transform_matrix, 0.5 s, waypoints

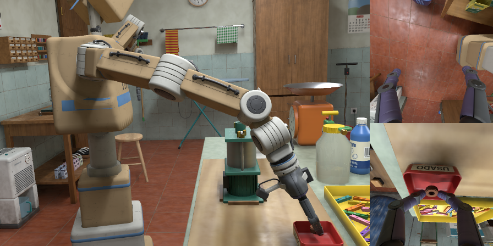R 514 -631 66, 42 -11 -90, 24 97 0, 23, tips 0 -20 146, 0 20 147. L 166 713 232, 0 0 -100, 0 -100 0, 126, tips 0 75 146, 0 -74 147. Base. Camera 117 -1365 470, 14 97 -19, 99 -15 -5
right matrix: -0.874 0.245 0.419 0.514 0.219 0.970 -0.110 -0.631 -0.433 -0.004 -0.901 0.066; gripper: 0.023; thumb: 0.000 -0.020 0.146; index: 0.000 0.020 0.147
left matrix: 1.000 0.001 -0.002 0.166 0.001 -1.000 -0.001 0.713 -0.002 0.001 -1.000 0.232; gripper: 0.126; thumb: 0.000 0.075 0.146; index: 0.000 -0.074 0.147
base: 0.000 0.000 0.000

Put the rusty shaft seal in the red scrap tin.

right matrix: -0.875 0.236 0.422 0.514 0.211 0.972 -0.106 -0.631 -0.435 -0.003 -0.900 0.033; gripper: 0.008; thumb: 0.000 -0.016 0.145; index: 0.000 0.015 0.145
left matrix: 1.000 0.001 -0.001 0.167 0.001 -1.000 0.000 0.713 -0.001 0.000 -1.000 0.232
base: 0.000 0.001 0.001
